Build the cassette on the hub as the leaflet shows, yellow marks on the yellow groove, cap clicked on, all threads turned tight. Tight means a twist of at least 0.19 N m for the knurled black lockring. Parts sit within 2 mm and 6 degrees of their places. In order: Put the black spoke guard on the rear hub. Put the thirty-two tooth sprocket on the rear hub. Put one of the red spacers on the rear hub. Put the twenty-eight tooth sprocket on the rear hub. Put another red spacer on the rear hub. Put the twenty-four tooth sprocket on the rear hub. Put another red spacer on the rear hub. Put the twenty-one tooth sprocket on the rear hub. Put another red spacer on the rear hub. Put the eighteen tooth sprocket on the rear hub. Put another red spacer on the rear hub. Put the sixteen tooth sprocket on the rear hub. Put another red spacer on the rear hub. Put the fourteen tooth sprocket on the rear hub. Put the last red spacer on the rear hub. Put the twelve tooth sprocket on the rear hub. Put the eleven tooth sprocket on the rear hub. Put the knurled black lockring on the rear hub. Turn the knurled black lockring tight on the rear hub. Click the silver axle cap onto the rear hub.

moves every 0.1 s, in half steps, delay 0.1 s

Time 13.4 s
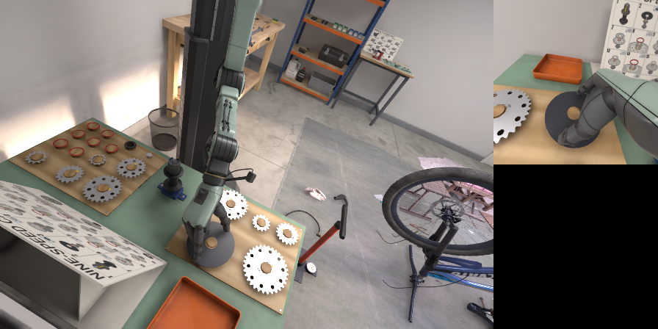C543 R516651326535590472438500421071t520494648i520614651m508553590r486549580e511595454

hold
Rt500503500i500507498
Rt500507501i500503500m500500498r500500498
Rt500511501i500499500m500499496r500500496
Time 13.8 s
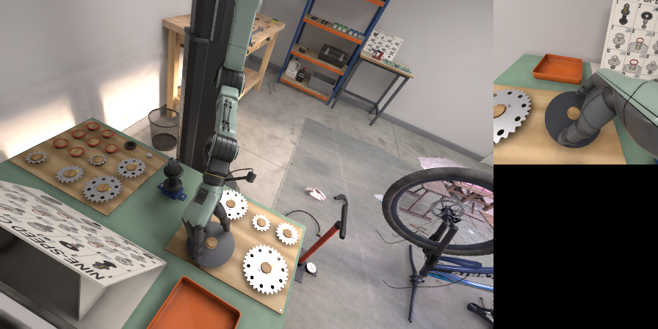C543 R516651326535590472438500421071t520494648i520614651m508553590r486549580e511595454

hold
Rm500500496r500500496
Rm500500496r500500497
Rm500500496r500500497
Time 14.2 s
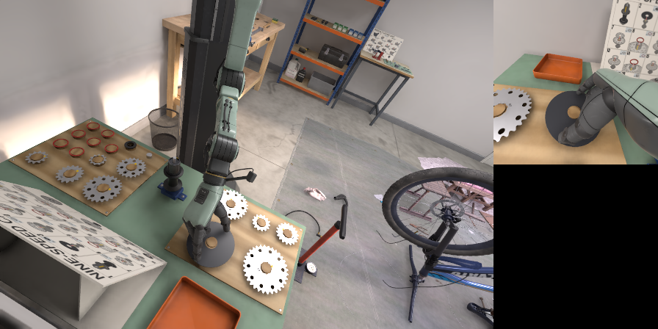C543 R517651327535590473438500421069t520496649i520616651m508552584r487549575e511595454

Rm500500496r500501497
hold
R499502498m500500496r500501497
R499494498
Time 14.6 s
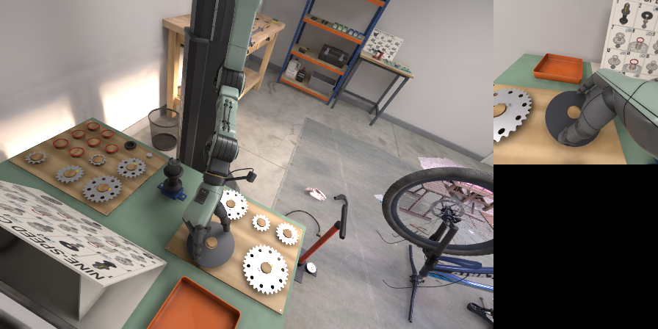C543 R517651327535590473438500421069t520496649i520616651m508552580r486550572e511595454

R499482498m500500497r500501497
R499472498m500501498r500501497
R499468498
R498482499t500506500i500497500m500502499r500501499
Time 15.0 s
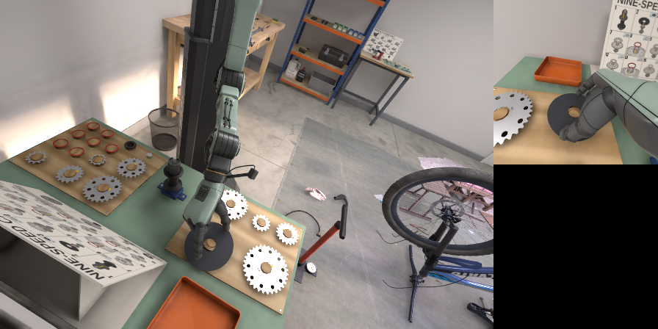C543 R516646326535590473438500422060t520504650i520613652m508553577r486551568e511595454

R500494500m500501499
Rt499495499i499506498m500500502r500500502
R500500500t499497499i499505498m500499514r500497512
Rt499501500i499500499m500499513
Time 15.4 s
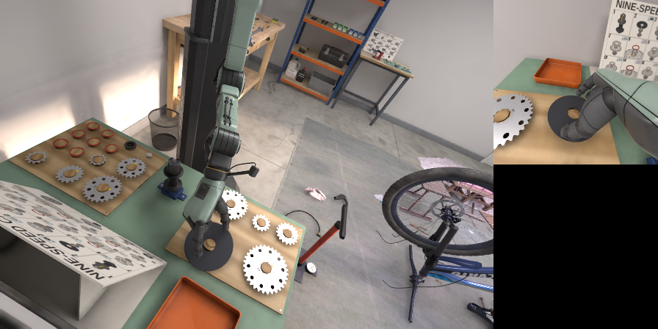C543 R516646326535590473438500421062t520503649i519615650m508553580r487550571e511595454

Rt500504500i500496500
Rt500492500i500502500
Rt500488500i500504500
Rt500486500i500506500
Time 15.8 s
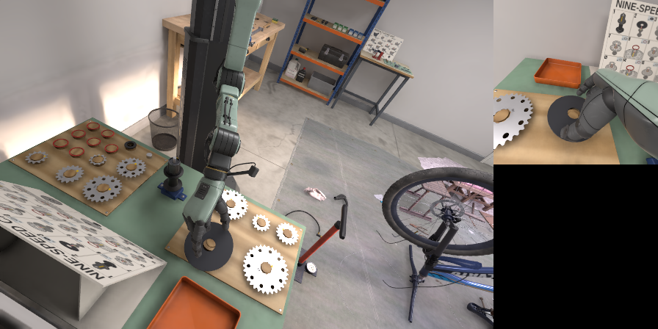C543 R516646326535590473438500421067t519498649i519616650m508553589r486548579e511595454

Rt501490499i501506500
Rt500493499i500507499
Ri500505499
Ri500503499
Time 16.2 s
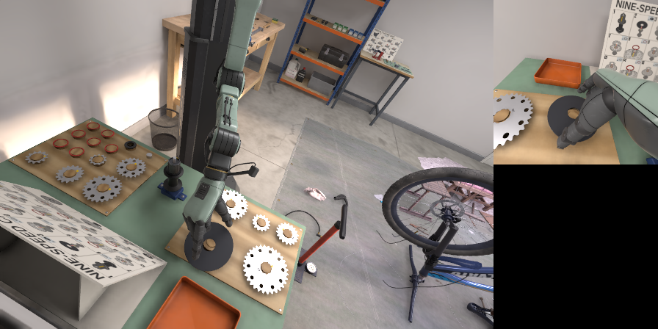C543 R516646326535590473438500421081t519488648i519623649m508553589r486548579e511595454

hold
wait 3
R503502503t500503501i500498501
R505504505
hold
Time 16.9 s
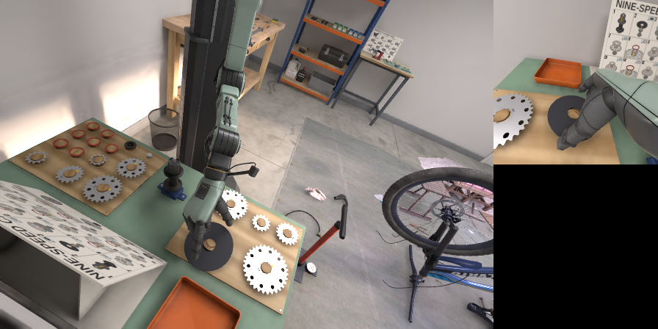C543 R517646327535590473438500421080t519489648i520623649m508553589r486548579e511595455

hold
hold
R500502500502508501500
R500500500504518499500
